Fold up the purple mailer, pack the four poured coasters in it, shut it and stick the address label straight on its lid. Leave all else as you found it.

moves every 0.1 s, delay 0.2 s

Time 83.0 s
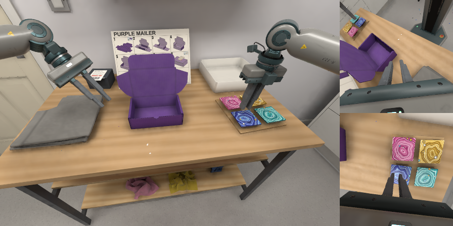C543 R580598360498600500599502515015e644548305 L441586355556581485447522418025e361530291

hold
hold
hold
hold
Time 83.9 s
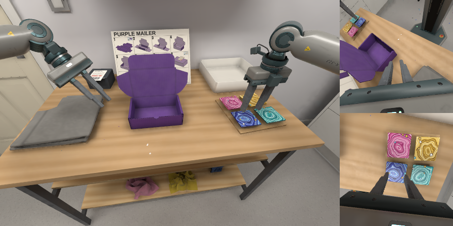C543 R582598360500600499599500516063e644548304 L440587355556581485447522418025e361530291

R500499499500500500511
hold
hold
hold
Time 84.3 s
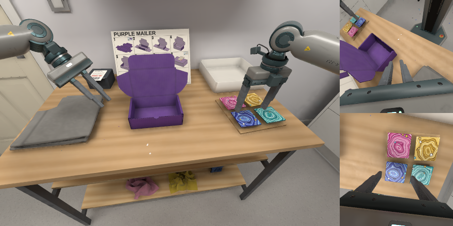C543 R582598360500600499599500516105e644548304 L440587355556581485447522418025e361530291

hold
R499506499
R499518498
R499526497
R499528496
R499525497
R499521498501500500500
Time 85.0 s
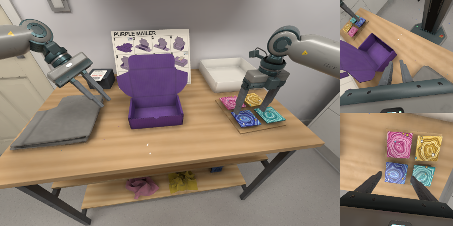C543 R582603359500600499599500516105e645550304 L440587355556581485447522418025e361530291

R499516498
hold
R500504499
hold
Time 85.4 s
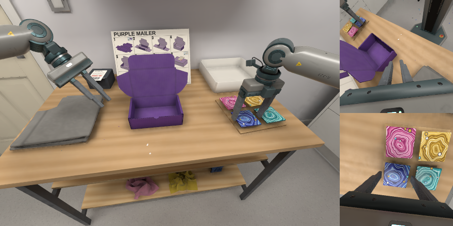C543 R581610359500600500599500516105e645553303 L440587355556581485447522418025e361530291

hold
hold
R500499499500500500460
R500499499500500500460
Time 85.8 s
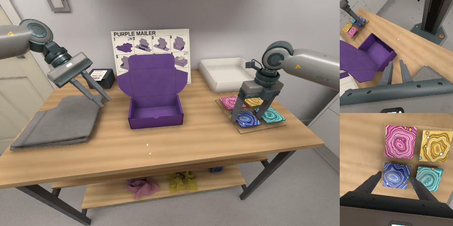C543 R582611359500600500599500516105e645553303 L440587355556581485447522418025e361530291

R500499499500500500460
R499499499500500500490
R499496499500500500490
R498485499500500500490
R495472499
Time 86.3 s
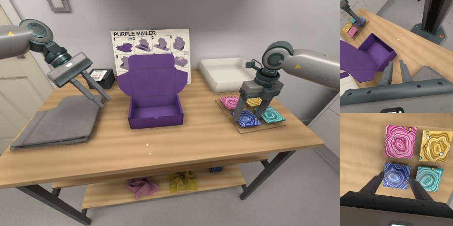C543 R582611359500600500599500516089e645553303 L440587355556581485447522418025e361530291

R484459499
R470452500e479478524
R453459505
R441470511
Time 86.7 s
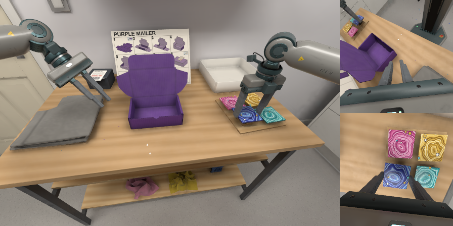C543 R578601359500600500599501516089e643549306 L440587355556581485447522418025e361530291

R433482516
R430490518500501500500
R429494518
R428496516
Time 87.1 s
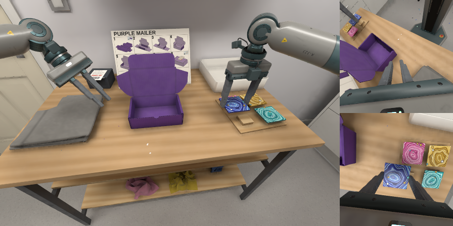C543 R559593363500600499599500515089e630544320 L440586355556581485447522418025e361530291

R427497513e441491539
R426498509501501500500
R425498503
R425500499
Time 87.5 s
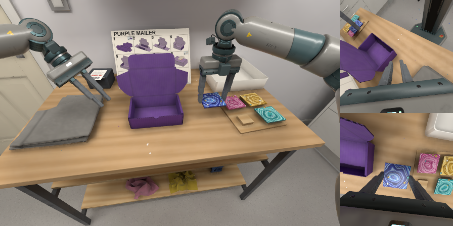C543 R537593368500600499599500514089e612541332 L441586355556581485447522418025e361530290

R425500495
R426501494500501501500
R426501494
R426503495
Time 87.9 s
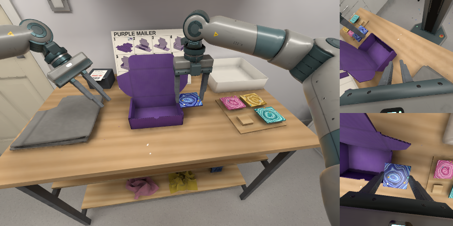C543 R515593368501600499599499514089e593540341 L441587355556581485447522418025e361530290

R427507499e431500514
R431510502e435500510
R449508503e451501506
R471505502
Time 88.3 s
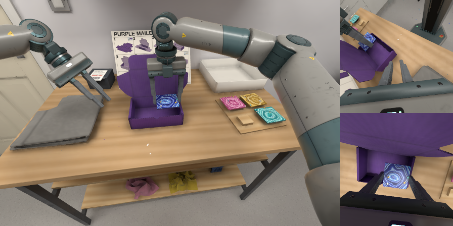C543 R492595367501600499599499513089e573540346 L441587355556581485447522418025e361530290

hold
hold
hold
hold
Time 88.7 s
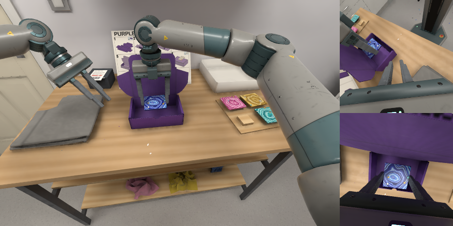C543 R485596368500600499599500513089e566540346 L441587355556581485447522418025e361530290

hold
hold
hold
R503498499
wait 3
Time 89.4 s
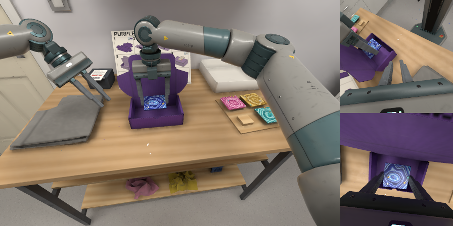C543 R485596368500600499599500513089e567540346 L441587355556581485447522418025e361530290

R501499499
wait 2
R501515500500501500500
R501531502
R502545503
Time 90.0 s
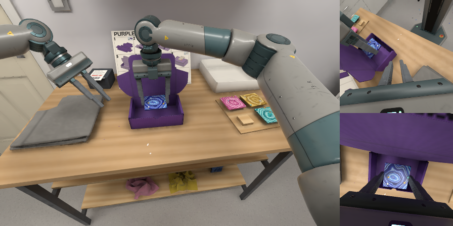C543 R485597368500600500599500513089e567540346 L441587355556581485447522418025e361530290

R502548503500501500500
R502541502
R501531500501501501500
R501518500
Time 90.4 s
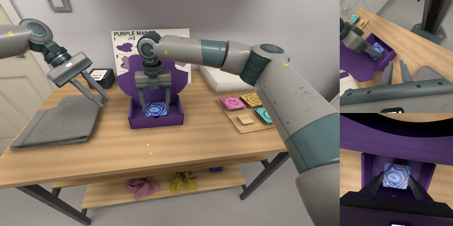C543 R485611369501600499599499512089e567548347 L441587355556581485447522418025e361530290

hold
hold
R500501499500500500500
hold
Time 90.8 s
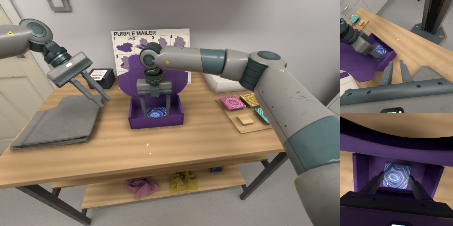C543 R485615370500600500599500511089e568551347 L441587355556581485447522418025e361530290

hold
R501500499500500500515
hold
hold
hold
